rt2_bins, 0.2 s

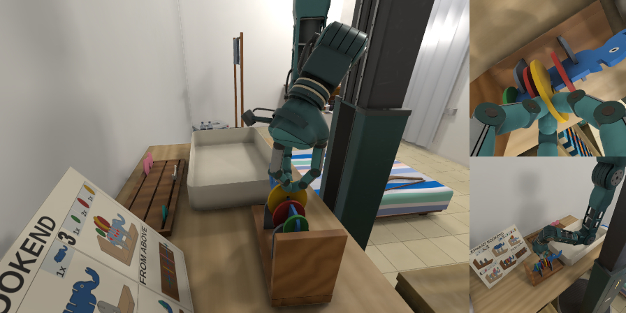R 154 326 180, 2 -3 -100, -80 -60 1, 0, tips 0 -6 151, 11 7 152, -5 3 151. Base. Camera 230 681 404, 8 -90 -42, -100 -7 -2

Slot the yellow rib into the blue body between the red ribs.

0 129 128 119 128 128 128 220 128 128 128 128 128 128 128 128 128 128 128 128
